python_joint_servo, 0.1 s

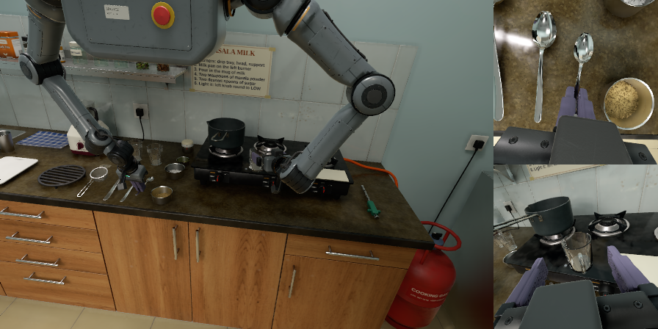R joints -8 59 -85 95 68 14 49, 266 -293 216, 91 37 -21, 38 -93 0, 94. L joints 32 41 -124 97 25 -51 90, 212 196 45, 40 -6 -91, -10 -100 2, 7. Torso joints 712. Base. Camera -712 -287 693, 88 6 -47, 10 -99 6
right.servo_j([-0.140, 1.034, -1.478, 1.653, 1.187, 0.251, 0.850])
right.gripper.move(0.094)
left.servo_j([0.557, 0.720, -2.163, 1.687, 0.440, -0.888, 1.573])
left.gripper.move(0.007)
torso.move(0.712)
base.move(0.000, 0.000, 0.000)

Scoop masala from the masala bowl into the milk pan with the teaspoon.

right.servo_j([-0.141, 1.034, -1.479, 1.654, 1.187, 0.250, 0.849])
left.servo_j([0.580, 0.841, -2.057, 1.855, 0.218, -0.842, 1.734])
left.gripper.move(0.000)
